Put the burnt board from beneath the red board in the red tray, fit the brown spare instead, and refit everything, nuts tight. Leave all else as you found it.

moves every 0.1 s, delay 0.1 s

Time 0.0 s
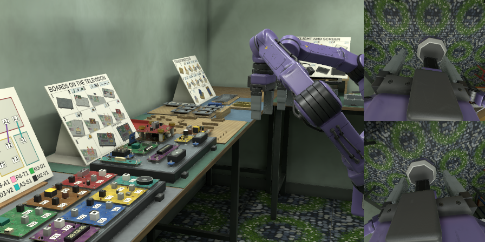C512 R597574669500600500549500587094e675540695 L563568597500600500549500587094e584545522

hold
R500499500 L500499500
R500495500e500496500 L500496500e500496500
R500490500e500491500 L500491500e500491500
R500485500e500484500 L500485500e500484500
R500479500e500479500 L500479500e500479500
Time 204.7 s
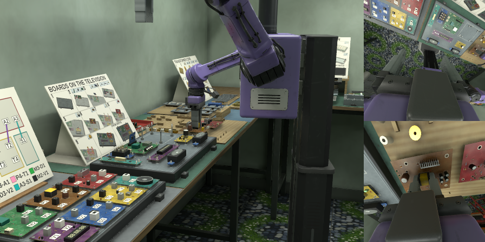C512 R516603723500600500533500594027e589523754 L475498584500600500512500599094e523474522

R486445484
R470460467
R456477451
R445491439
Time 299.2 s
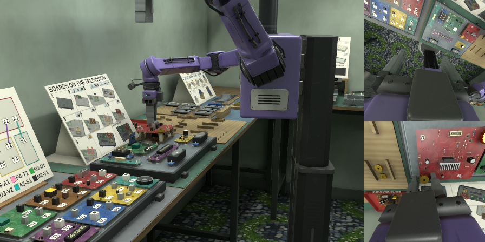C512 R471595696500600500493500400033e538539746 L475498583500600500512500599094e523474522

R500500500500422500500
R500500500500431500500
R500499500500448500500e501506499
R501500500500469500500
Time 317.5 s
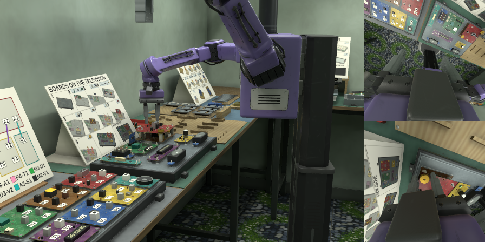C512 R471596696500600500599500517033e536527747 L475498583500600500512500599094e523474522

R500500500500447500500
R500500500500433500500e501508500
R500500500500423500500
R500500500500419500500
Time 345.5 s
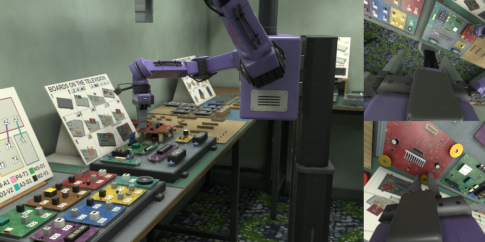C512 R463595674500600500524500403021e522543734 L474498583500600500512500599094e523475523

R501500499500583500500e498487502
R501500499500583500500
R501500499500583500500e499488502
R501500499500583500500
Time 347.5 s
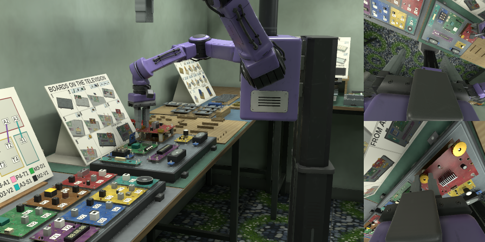C512 R463596674500600500585500552021e519521734 L475497583500600500512500599094e523475523

R500500500500509500500
hold
hold
hold
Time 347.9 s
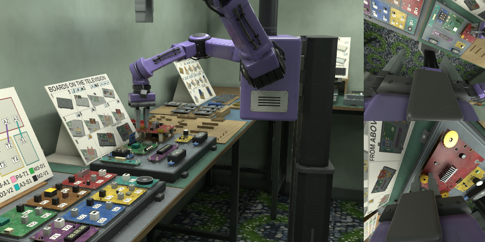C512 R463596674500600500594500535021e519521733 L475498583500600500512500599094e523475523

R500500500500500500512
hold
hold
hold
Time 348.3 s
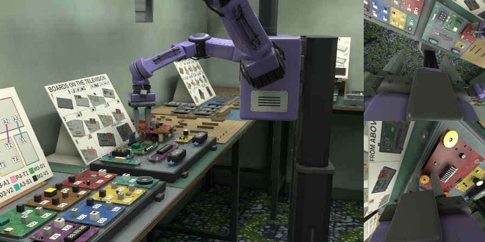C512 R463596674500600500594500534033e519521733 L475498583500600500512500599094e523475523

R500500500500491500500
R500500500500476500500e500507501
R500500500500457500500
R500500500500439500500e500513501
R500500500500427500500
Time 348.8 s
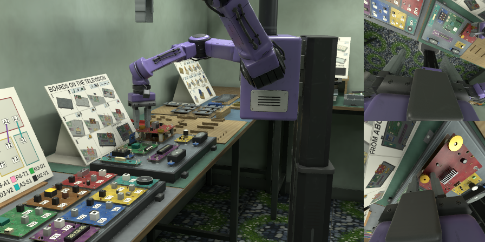C512 R463596674500600500585500552033e519522734 L475497583500600500512500599094e523475523

R500500500500421500500e501516503
R500500500500418500500
R500500500500418500500e502517502
R500500500500417500500
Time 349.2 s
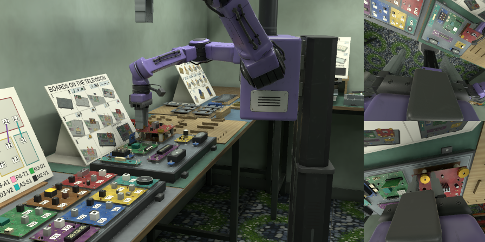C512 R463596674500600500521500598033e519526734 L475498583500600500512500599094e523475523

R500500500500417500500e502516501
R500500500500417500500
R500500500500417500500e502516500
R500501500500417500500
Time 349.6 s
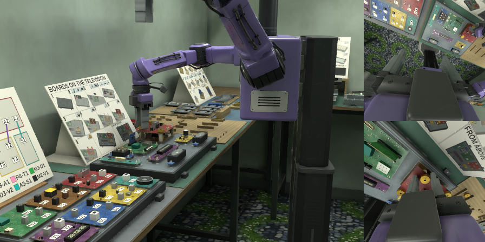C512 R463596674500600500437500578033e520531735 L475497583500600500512500599094e523475523

R500500500500417500500e502516500
R500500500500417501500
R500500501500417501500e502516499
R500500500500418501500
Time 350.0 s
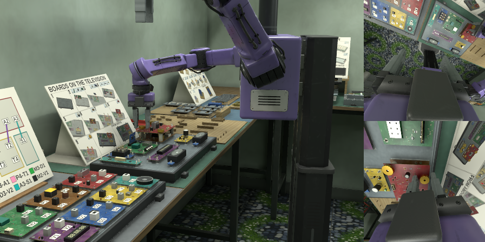C512 R463596674500600500400500499033e520535735 L475498583500600500512500599094e523475523

R500500500500418500500e502513499
R500500500500417500500e502515498
R500500500500417500500
R500500500500417500500e502514498
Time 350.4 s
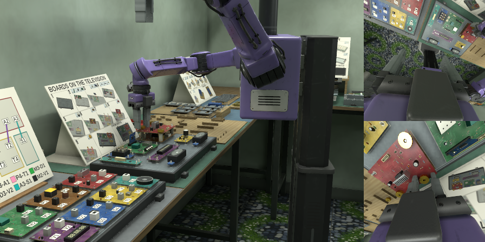C512 R463596674500600500438500422033e521539734 L475498583500600500512500599094e523475523

R500500500500417500500
R501500500500417500500e502515497
R500500500500417500500
R500500500500422500500e503515497
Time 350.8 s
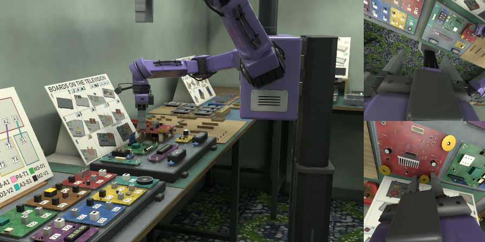C512 R463596674500600500523500403033e522543734 L475498583500600500512500599094e523475523

R500500500500431500500
R500500500500448500500
R500500500500469500500
R500500500500485500467
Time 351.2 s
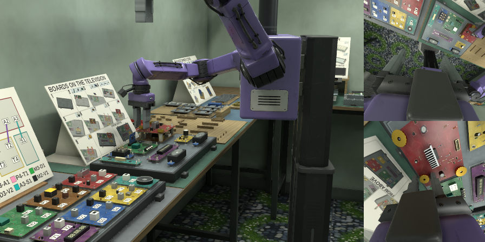C512 R463596674500600500585500447033e522547733 L475498583500600500512500599094e523475523

hold
hold
hold
R500500500500509500500
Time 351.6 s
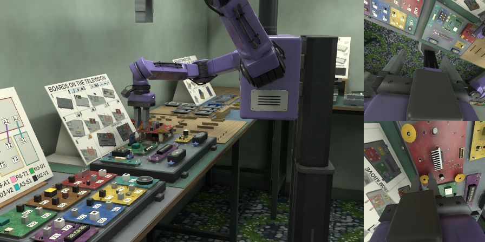C512 R463596674500600500591500458021e522547733 L475498583500600500512500599094e523475523

R500500500500524500500e501499502
R501500500500544500500
R501500500500561500500e500493503
R501500500500573500500
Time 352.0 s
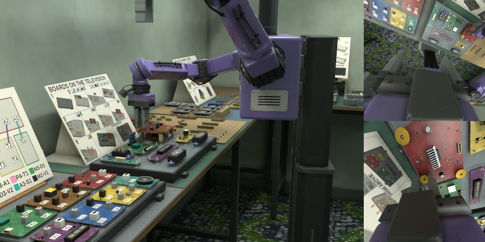C512 R463596674500600500581500442021e522547733 L475498583500600500512500599094e523475523

R501500500500579500500e499488503
R501500500500582500500
R501500499500583500500e499488503
R501500499500583500500
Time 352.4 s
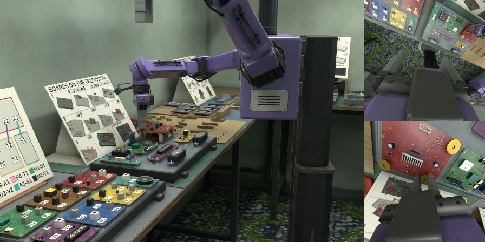C512 R463596674500600500514500401021e522543734 L474498583500600500512500599094e523475523

R501500499500583500500e498490501
R501500499500583500500
R501500499500583500500e498488501
R501500499500583500500
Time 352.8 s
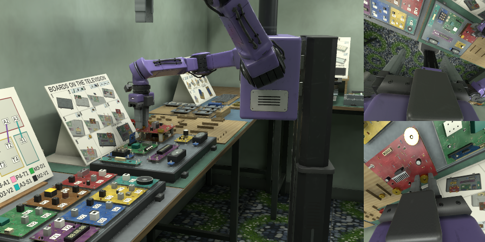C512 R463596674500600500431500428021e521539735 L475498584500600500512500599094e523475523

R501500498500583500500e498488500
R501500498500583500500
R500500498500583500500e498487500
R500500498500583500500
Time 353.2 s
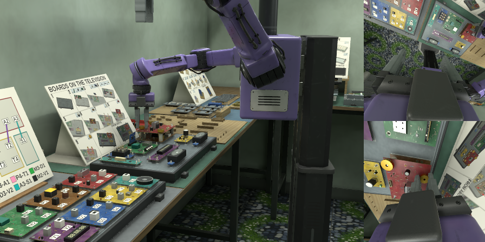C512 R463596674500600500400500509021e521535735 L475497584500600500512500599094e523475523

R500500498500583500500e498488499
R500500498500583500500
R499500498500583500500e498488499
R499500499500582500500
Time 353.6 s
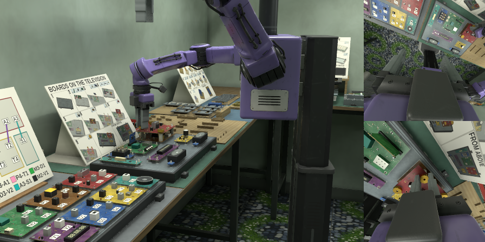C512 R463596674500600500445500583021e520530735 L475497584500600500512500599094e523474522

R499500499500583500500e498488499
R499500499500583500500
R499500499500583500500e498487498
R499500499500578500500
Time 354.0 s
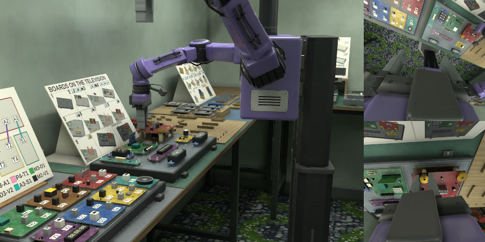C512 R463596674500600500531500595021e519526734 L475497583500600500512500599094e523475523

R499500500500569500500
R499500500500552500500e499490498
R499500500500532500500
hold
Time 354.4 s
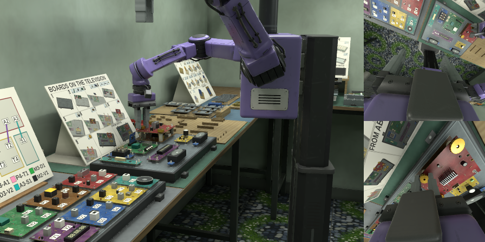C512 R463596674500600500589500546021e519521734 L475498583500600500512500599094e523474522

hold
hold
hold
R500500500500500500512
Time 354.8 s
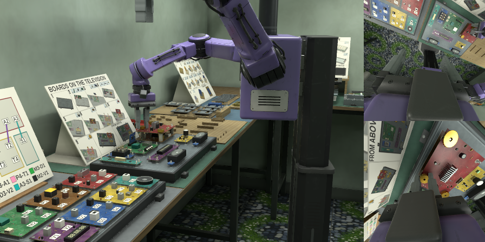C512 R463596674500600500594500534021e519521733 L475497583500600500512500599094e523475523

hold
hold
hold
R500500500500497500500
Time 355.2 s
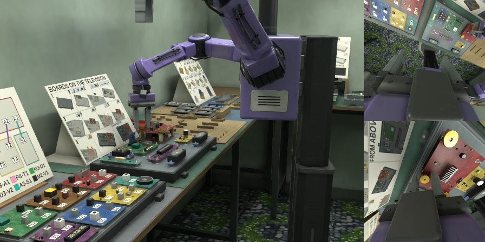C512 R463596674500600500594500534033e519521734 L475498583500600500512500599094e523475523

R500500500500484500500
R500500500500467500500e501507502
R500500500500447500500
R500500500500432500500e502514503
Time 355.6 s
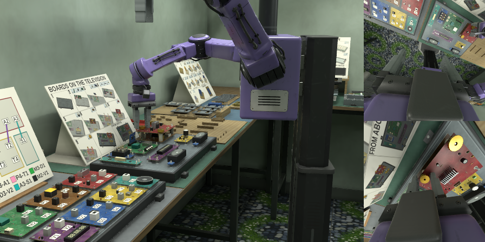C512 R463596674500600500586500552033e519521734 L475497583500600500512500599094e523475523

R500500500500423500500
R500500500500419500500e502517502
R500500500500418500500
R500500500500417500500e502518501
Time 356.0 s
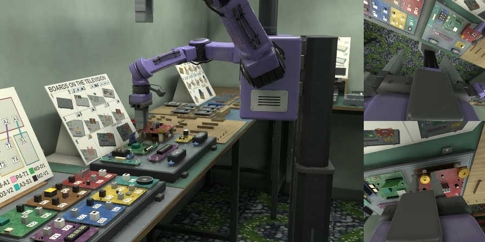C512 R463596674500600500521500598033e519525734 L475498583500600500512500599094e523475523

R500500500500417500500
R500500500500417500500e502515501
R500501500500417500500
R500500500500417500500e502514501
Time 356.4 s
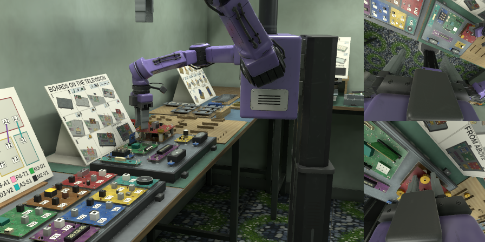C512 R463596674500600500437500578033e520530735 L475498583500600500512500599094e523474522

R500499500500417500500
R501500500500417500500e503514501
R500500500500417501500e503515500
R501501500500417501500
